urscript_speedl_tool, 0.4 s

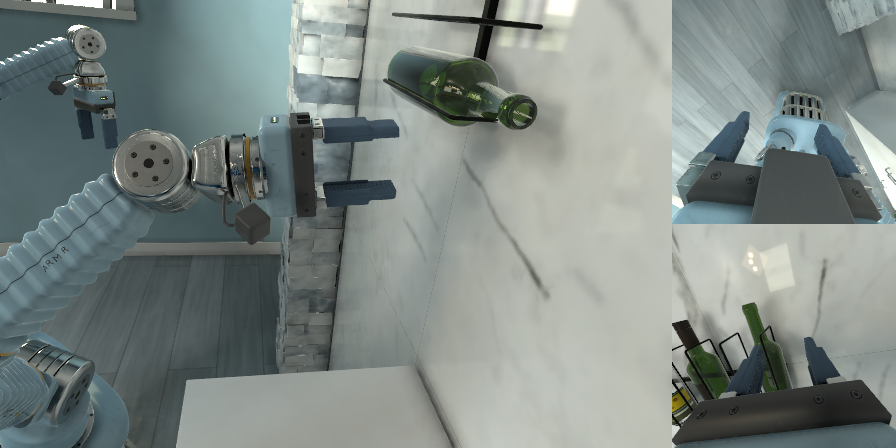R 62 132 437, 99 -12 11, 11 99 8, 56. L -563 336 1082, 0 100 0, 82 0 -57, 94. Camera 519, 4 43 90, 100 -9 0

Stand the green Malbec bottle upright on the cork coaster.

speedl(in_tool([0.077, -0.085, 0.034, 0.40, -0.17, -0.14]), a=5) # right
rq_move(103) # right
speedl(in_tool([0.000, 0.001, 0.000, 0.00, 0.00, 0.00]), a=5) # left
rq_move(0) # left
